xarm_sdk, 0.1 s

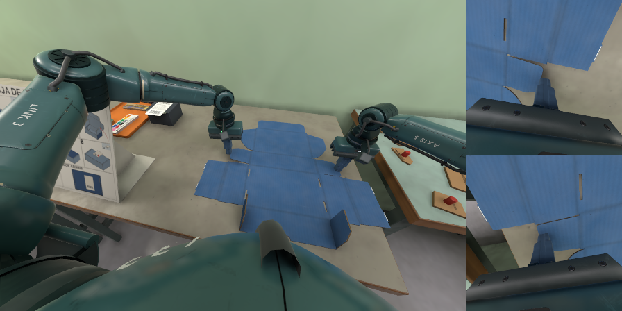R 531 -276 15, 1 0 -100, -2 100 0, 0. L 522 123 27, -1 -9 -100, -3 100 -9, 0. Base. Head 12 46. Camera 107 17 443, 68 14 -72, 21 -98 0
right.set_servo_cartesian([530.8, -275.9, 14.8, -179.8, 0.4, -178.7])
right.set_gripper_position(0)
left.set_servo_cartesian([522.2, 122.8, 26.7, -174.7, -0.5, -178.5])
left.set_gripper_position(0)
base.move(0.0, 0.0, 0.0)
head.move(12.0, 46.1)

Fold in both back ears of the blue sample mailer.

right.set_servo_cartesian([530.4, -274.8, 7.8, -179.9, 0.2, -178.6])
left.set_servo_cartesian([522.4, 107.3, 47.0, -160.2, -0.3, -178.5])
base.move(-0.1, 0.1, 0.0)
